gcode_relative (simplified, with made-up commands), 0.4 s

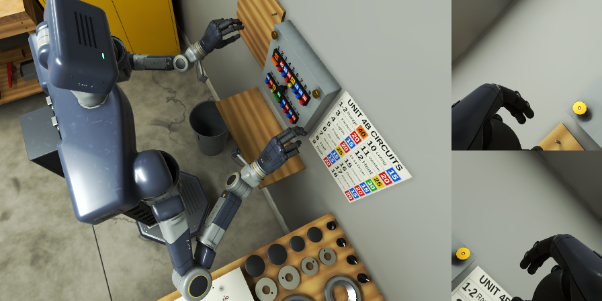R 501 -255 1316, 100 -3 0, 1 18 98, 40, tips 15 20 124, 23 74 125, 7 74 125, -10 40 66, -22 39 60. L 533 200 1318, 100 -3 -1, 0 19 -98, 39, tips 15 -20 124, 24 -74 125, 7 -74 125, -10 -40 66, -22 -39 60. Base. Camera 141 -443 1989, 20 34 -92, 90 -44 3

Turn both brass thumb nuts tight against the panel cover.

T2 G91 G1 X-15.0 Y21.2 Z-0.9 A-0.9 B0.0 C0.0 S39.1
